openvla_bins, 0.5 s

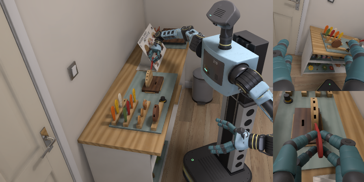R 131 -244 1989, -28 94 -22, -93 -21 29, 1, tips 19 -8 130, 19 9 131, -19 8 131, -19 -9 130. L 339 191 1057, -81 -4 59, 38 -80 46, 112, tips 19 66 131, 19 -66 131, -19 -66 131, -19 66 131. Base. Camera 1125, -10 -81 -58

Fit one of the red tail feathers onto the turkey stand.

127 137 124 128 128 128 0 128 128 128 128 128 128 128 128 128 128 128 128 128 128 128 128 128 128 255 128 128 128 128 128 128 128 128 128 128 128 128 128 128 128
